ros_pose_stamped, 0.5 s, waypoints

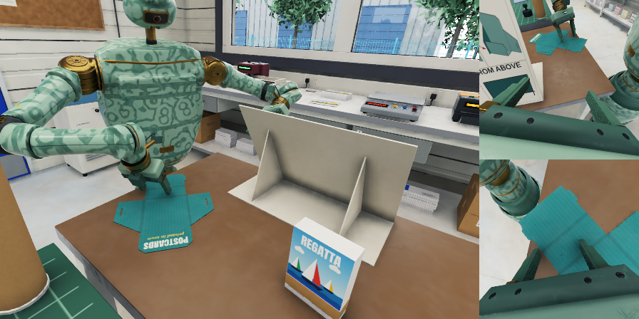R 424 -127 17, -30 33 -89, 72 69 2, 74. L 405 265 127, 19 -82 -54, -95 -2 -31, 110. Base. Camera 1103 -283 429, -75 50 -43, 54 84 3
right_pose: {position: {x: 0.4242, y: -0.1271, z: 0.0166}, orientation: {x: -0.381, y: -0.896, z: -0.098, w: 0.208}}
right_gripper: {position: 0.0741}
left_pose: {position: {x: 0.4052, y: 0.2647, z: 0.1275}, orientation: {x: 0.572, y: -0.664, z: 0.426, w: 0.224}}
left_gripper: {position: 0.1100}
base: {forward: 0.0000, left: 0.0000, turn_left: 0.000}

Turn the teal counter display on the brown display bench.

right_pose: {position: {x: 0.4138, y: -0.1292, z: 0.0148}, orientation: {x: -0.336, y: -0.912, z: -0.084, w: 0.218}}
right_gripper: {position: 0.0740}
left_pose: {position: {x: 0.4053, y: 0.2648, z: 0.1273}, orientation: {x: 0.572, y: -0.664, z: 0.426, w: 0.224}}
base: {forward: 0.0001, left: 0.0000, turn_left: 0.000}
